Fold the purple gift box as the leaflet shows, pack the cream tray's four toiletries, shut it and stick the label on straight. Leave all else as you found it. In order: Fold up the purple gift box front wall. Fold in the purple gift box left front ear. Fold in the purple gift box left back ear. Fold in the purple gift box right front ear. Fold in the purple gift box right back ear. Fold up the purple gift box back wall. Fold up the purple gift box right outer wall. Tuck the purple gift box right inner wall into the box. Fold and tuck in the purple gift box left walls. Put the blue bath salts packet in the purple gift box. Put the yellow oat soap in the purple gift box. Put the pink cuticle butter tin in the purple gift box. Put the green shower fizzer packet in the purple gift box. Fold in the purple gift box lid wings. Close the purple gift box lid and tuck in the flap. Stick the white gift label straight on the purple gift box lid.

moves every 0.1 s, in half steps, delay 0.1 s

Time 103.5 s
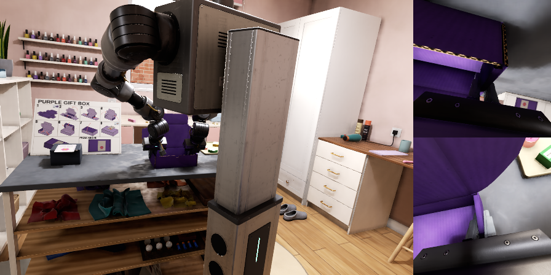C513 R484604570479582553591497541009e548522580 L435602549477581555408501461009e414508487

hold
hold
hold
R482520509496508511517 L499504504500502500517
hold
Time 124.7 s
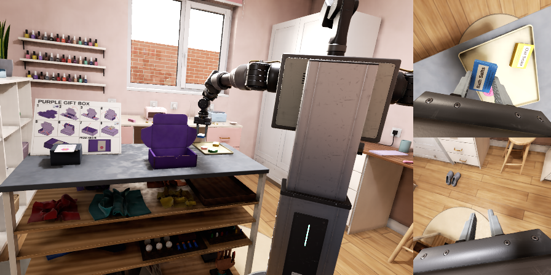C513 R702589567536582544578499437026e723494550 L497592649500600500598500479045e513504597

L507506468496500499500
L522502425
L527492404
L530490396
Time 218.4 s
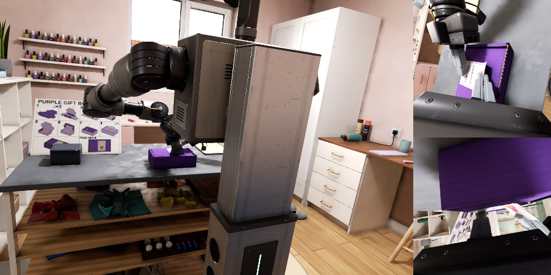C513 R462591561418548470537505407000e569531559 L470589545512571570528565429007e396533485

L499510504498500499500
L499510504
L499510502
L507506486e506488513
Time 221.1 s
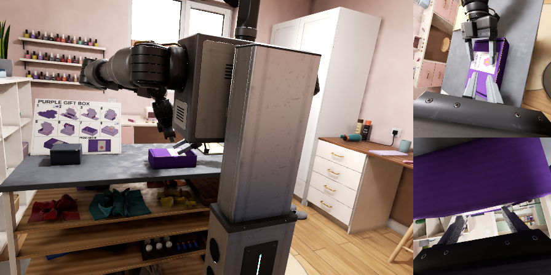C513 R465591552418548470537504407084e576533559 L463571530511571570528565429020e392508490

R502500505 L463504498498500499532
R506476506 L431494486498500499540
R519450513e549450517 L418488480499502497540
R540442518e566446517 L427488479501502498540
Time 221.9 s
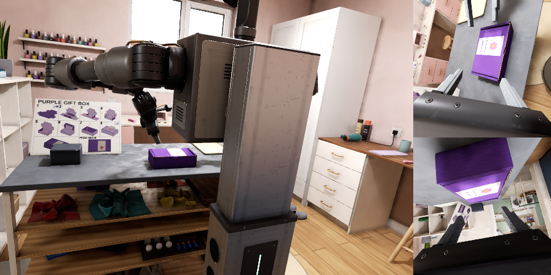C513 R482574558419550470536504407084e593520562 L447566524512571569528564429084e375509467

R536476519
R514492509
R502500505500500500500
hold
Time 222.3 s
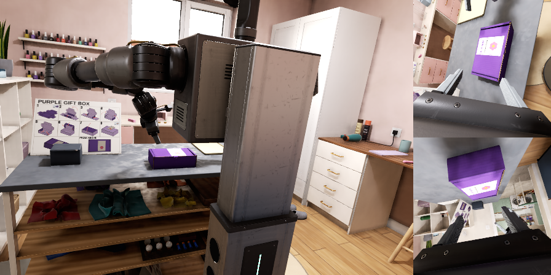C513 R486570560419550470537504407084e598517562 L446566524512571569528564429084e374509467

hold
hold
hold
hold
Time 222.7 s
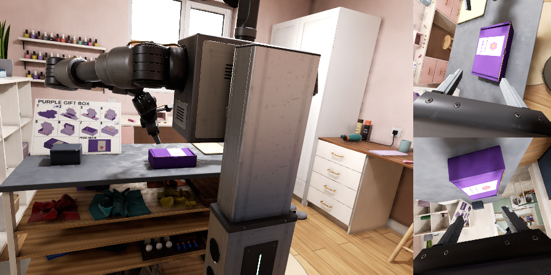C513 R487570560419550470536504407084e599517562 L446566524512571569528564429084e374509467

R498506506
hold
hold
hold
L497506503
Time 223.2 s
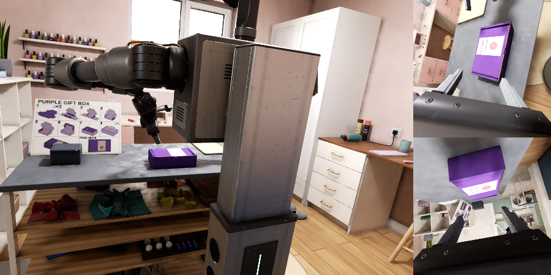C513 R487570560419550470536504407084e598517562 L446567524512571569528564429084e374509467

L499506502
hold
L496508505499500502500
L496508505
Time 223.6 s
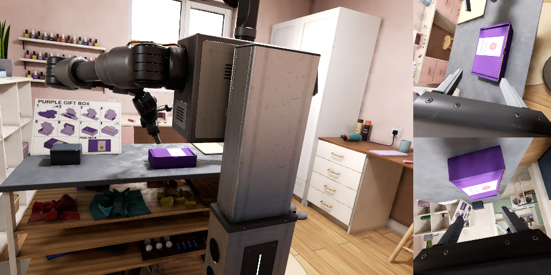C513 R487570560419550470536504407084e598517562 L446566524512571569529564429084e375508467

hold
hold
hold
hold
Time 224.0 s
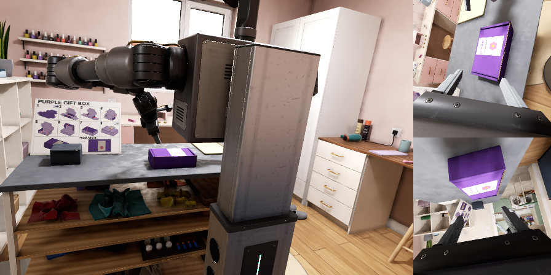C513 R487570560419550470536504407084e598517562 L446566524512571569528565429084e375508468

hold
hold
hold
hold
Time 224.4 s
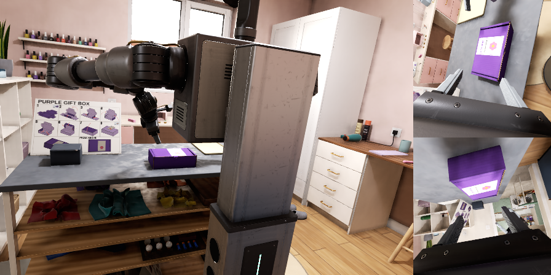C513 R487570560419550470536504407084e598517562 L446566524512571569528565429084e375508468

hold
hold
hold
hold
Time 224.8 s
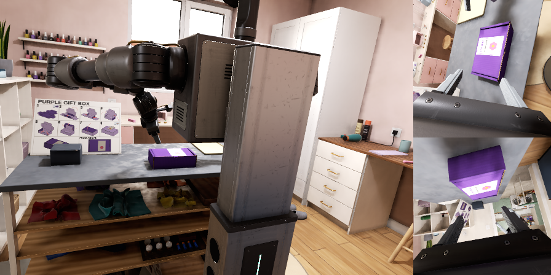C513 R487570560419550470536504407084e598517562 L446566524512571569528565429084e375508468

done
